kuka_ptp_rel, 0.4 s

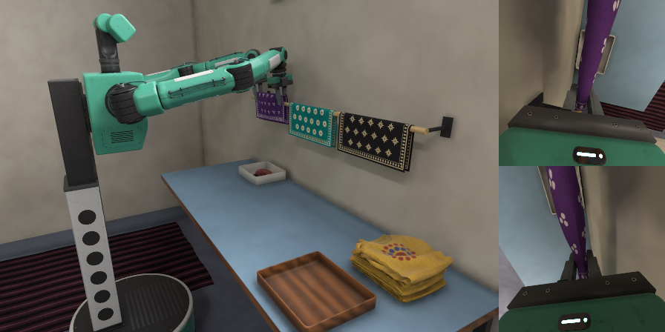R joints 102 17 -88 56 -88 94 -51, 780 -129 438, 13 1 -99, 99 0 13, 20. L joints 99 14 -82 54 86 -97 -50, 781 107 438, 14 0 -99, -99 0 -14, 20. Torso joints 737. Base. Camera -67 -1464 637, 42 85 -31, 89 -45 -3

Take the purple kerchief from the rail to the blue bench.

R: PTP_REL {A1 0.36, A2 0.02, A3 0.12, A4 -0.11, A5 0.16, A6 0.39, A7 -0.10}
R: GRIP(17.2)
L: PTP_REL {A1 0.37, A2 -0.15, A3 0.21, A4 -0.45, A5 0.06, A6 -0.43, A7 -0.28}
L: GRIP(18.1)
